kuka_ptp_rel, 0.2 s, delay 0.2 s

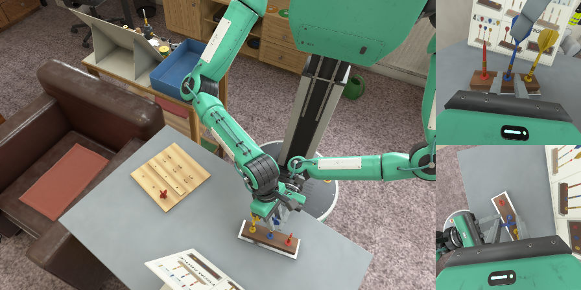R joints 41 19 -58 88 51 -76 -23, 594 -9 154, 12 35 -93, 96 -27 2, 33. L joints 40 15 -103 82 -41 -74 -66, 561 -2 63, 96 -9 -26, -10 -100 0, 26. Torso joints 843. Base. Camera 992 -23 1012, -55 -23 -80, -39 92 0

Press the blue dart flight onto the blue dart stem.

R: PTP_REL {A1 -0.23, A2 -0.14, A3 -0.14, A4 -0.43, A5 -0.19, A6 0.44, A7 -0.19}
R: GRIP(24.0)
L: PTP_REL {A1 0.01, A2 -0.02, A3 0.01, A4 -0.05, A5 0.03, A6 0.04, A7 0.00}
